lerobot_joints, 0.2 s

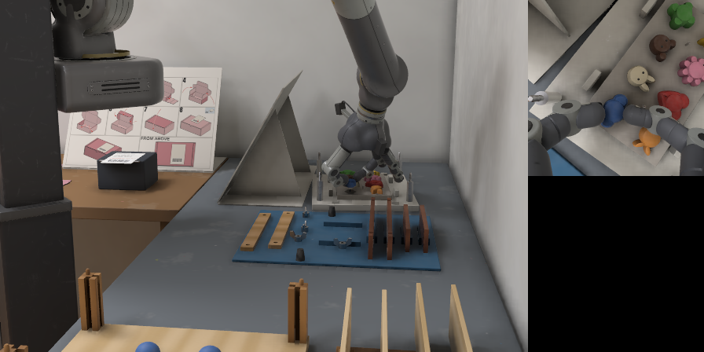R joints 49 67 41 96 -30 38 -17, 620 -57 53, 10 44 -89, 99 -6 8, 18, tips 0 -24 158, 30 112 167, 0 18 160, -30 114 166. Torso joints 867. Base. Camera -451 -1319 453, 54 81 -23, 83 -55 -1
{"j1.pos": 49.0, "j2.pos": 67.1, "j3.pos": 40.8, "j4.pos": 95.8, "j5.pos": -30.3, "j6.pos": 38.5, "j7.pos": -17.1, "grip.pos": 12, "thumb_x.pos": 0.0, "thumb_y.pos": -23.6, "thumb_z.pos": 157.7, "index_x.pos": 30.3, "index_y.pos": 111.5, "index_z.pos": 167.1, "middle_x.pos": 0.0, "middle_y.pos": 17.6, "middle_z.pos": 160.1, "ring_x.pos": -30.3, "ring_y.pos": 114.1, "ring_z.pos": 165.8, "t1.pos": 866.6, "forward.pos": 0.0, "left.pos": 0.0, "turn_left.pos": 0.0}

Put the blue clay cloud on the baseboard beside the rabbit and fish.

{"j1.pos": 47.2, "j2.pos": 67.8, "j3.pos": 40.2, "j4.pos": 92.1, "j5.pos": -30.4, "j6.pos": 45.0, "j7.pos": -18.2, "grip.pos": 10, "thumb_x.pos": 0.0, "thumb_y.pos": -22.0, "thumb_z.pos": 157.0, "index_x.pos": 30.3, "index_y.pos": 114.6, "index_z.pos": 165.1, "middle_x.pos": 0.0, "middle_y.pos": 16.6, "middle_z.pos": 159.7, "ring_x.pos": -30.3, "ring_y.pos": 115.1, "ring_z.pos": 164.8, "t1.pos": 866.5, "forward.pos": -0.1, "left.pos": 0.0, "turn_left.pos": 0.0}
